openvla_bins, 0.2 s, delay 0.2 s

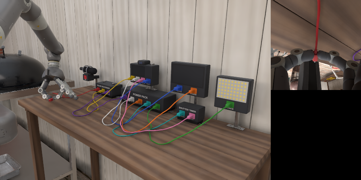R -441 51 1196, 1 99 -12, 98 -3 -21, 6, tips 0 -16 157, 30 122 160, 0 13 160, -30 126 155. Base. Camera 392, 0 -97 -25

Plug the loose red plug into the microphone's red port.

129 109 136 128 89 117 0 128 128 128 128 128 128 128 128 128 128 128 128 128 128 128
